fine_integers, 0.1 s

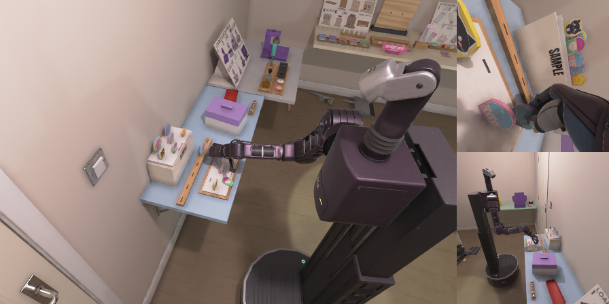R 447 -398 56, -1 -53 -85, 100 -9 4, 0, tips 13 36 104, 20 46 105, 5 46 105, -8 35 47, -18 35 42. Base. Camera 357 442 1019, 3 -67 -74, -100 -9 4
44729,-39815,5606,19928,18078,-5321,0,1250,3562,10382,2010,4590,10496,510,4597,10483,-804,3539,4731,-1831,3504,4238,0,0,0

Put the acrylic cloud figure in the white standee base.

44543,-39505,5202,19580,17635,-5463,0,1755,6874,8373,1595,2894,9631,342,2885,9488,-810,3550,4724,-1806,3508,4226,-2,-20,-1
